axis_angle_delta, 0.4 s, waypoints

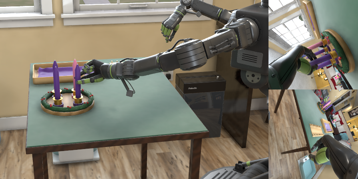R 622 -177 100, 24 1 -97, -1 100 0, 5, tips 15 32 124, 16 61 125, 6 44 74, -10 40 66, -22 39 60. L 509 603 119, 57 77 -27, -81 59 -4, 15, tips 16 -32 124, 25 -62 125, 7 -62 125, -10 -43 56, -22 -42 51. Base. Camera -649 1692 720, 58 -72 -38, -78 -63 1

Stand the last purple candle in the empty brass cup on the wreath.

right position: 0.0 0.0 0.0; rotation: 1.00 0.02 -0.03 0.1; gripper: 0.5; thumb: 0.1 0.1 0.0; index: 0.0 0.1 0.0; middle: 0.0 0.0 0.0; ring: 0.0 0.0 0.0; little: 0.0 0.0 0.0
left position: 0.0 0.0 -0.7; rotation: 0.18 0.67 0.72 0.1; gripper: 0.2; thumb: 0.0 0.1 0.0; index: 0.0 -0.1 0.0; middle: 0.0 -0.1 0.0; ring: 0.0 0.0 0.0; little: 0.0 0.0 0.0
base: 0.0 0.0 0.0
